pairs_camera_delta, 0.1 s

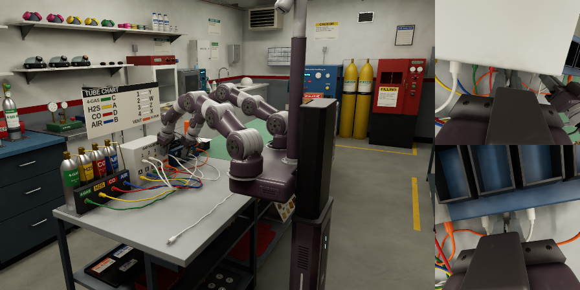R -193 61 1813, -34 82 46, 51 -25 82, 14. L -282 39 1647, -21 74 63, 48 -49 73, 14. Base. Camera 623, -2 -96 -28

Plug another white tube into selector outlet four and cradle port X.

R: position x=+0 y=+0 z=+0 rotation rx=+0.0 ry=+0.1 rz=+0.0 grip=+15 | L: position x=+0 y=+0 z=+0 grip=+15 | base forward=+0 left=+0 turn_left=+0.0
